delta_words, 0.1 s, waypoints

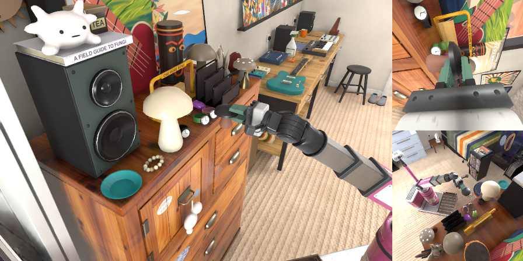R 124 447 765, -84 0 54, 0 -100 0, 18. Camera 1792, 0 56 83, 100 0 0

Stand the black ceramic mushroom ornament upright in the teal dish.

R left 60 near 90 tipaway 0 close 18
